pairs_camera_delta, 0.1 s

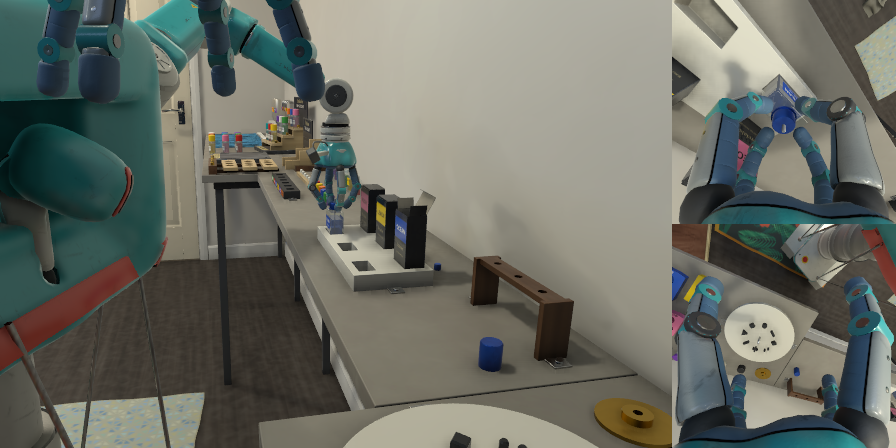R -86 -79 288, -1 97 25, 15 -25 96, 126, tips 0 -73 123, 72 0 123, 0 72 123, -72 0 123. L -3 -43 1093, -1 97 24, -96 6 -28, 33, tips 0 23 123, 23 0 123, 0 -23 123, -23 0 123. Base. Camera 321, 1 -97 -25

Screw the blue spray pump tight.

L: position x=+0 y=+0 z=-1 rotation rx=+0.0 ry=-3.4 rz=-0.8 grip=+1 thumb thumb_x=+0 thumb_y=+0 thumb_z=+0 index index_x=+1 index_y=+0 index_z=+0 middle middle_x=+0 middle_y=-1 middle_z=+0 ring ring_x=-1 ring_y=+0 ring_z=+0 | base forward=+0 left=+0 turn_left=+0.0
